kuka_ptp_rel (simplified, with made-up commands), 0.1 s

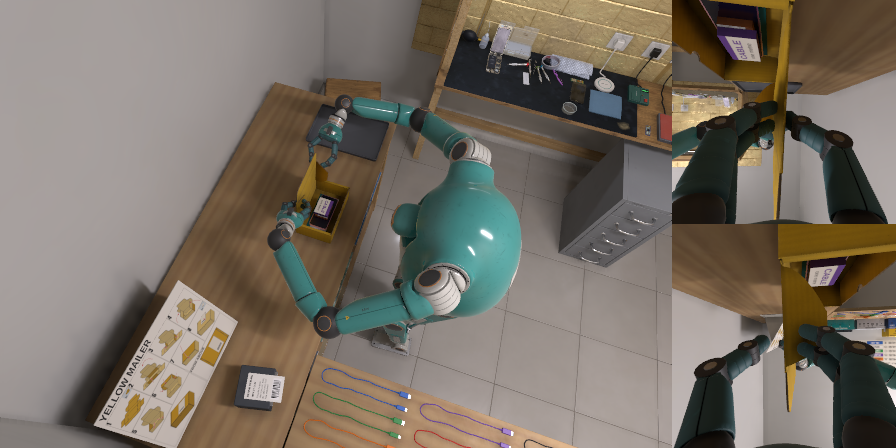R joints 44 54 -22 80 118 -73 -161, 528 -201 169, 13 88 -46, -99 13 -4, 31, tips 0 -25 145, 12 24 146, -12 22 146. L joints 60 40 -44 83 108 -53 -145, 533 -10 163, 8 -88 -47, 100 8 2, 2, tips 0 5 143, 12 -13 146, -12 -16 145. Torso joints 481. Base. Camera 199 719 1510, 12 -46 -88, -95 -32 4

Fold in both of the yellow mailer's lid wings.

R: PTP_REL {A1 -0.01, A2 -0.32, A3 -0.30, A4 0.98, A5 -0.55, A6 0.81, A7 0.87}
R: GRIP(31.9)
L: GRIP(0.0)
